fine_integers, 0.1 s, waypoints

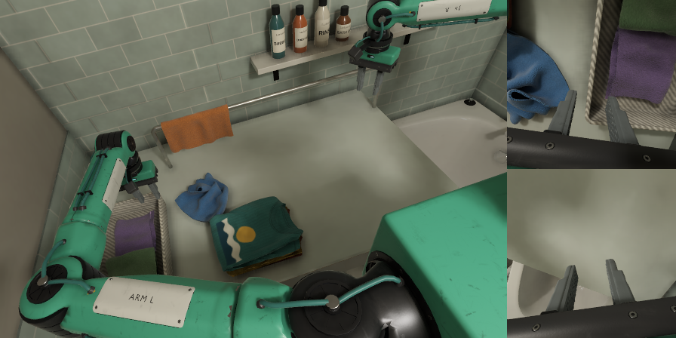R 623 -143 316, 1 0 -100, 82 57 0, 36. L 616 554 159, -1 0 -100, 8 100 -1, 37. Base. Camera 4 320 820, 66 -10 -74, -29 -95 -13
62296,-14297,31565,14540,27760,11,3581,61636,55423,15917,-1186,-31250,79,3702,0,0,0

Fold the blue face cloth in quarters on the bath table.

62208,-14261,31605,14542,27762,7,3581,62536,54840,15292,-3643,-31133,55,3702,-1,0,1
